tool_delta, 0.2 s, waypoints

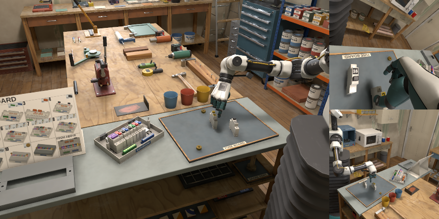R 266 700 1095, -1 100 1, -43 0 -90, 37, tips 15 11 124, 15 83 126, 6 44 74, -10 40 66, -21 39 60. Base. Camera 812, 0 53 85, 100 1 0

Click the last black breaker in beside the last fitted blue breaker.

R534497499500501466500t500500500i500500500m499500499r500500500l500500500 B500500500
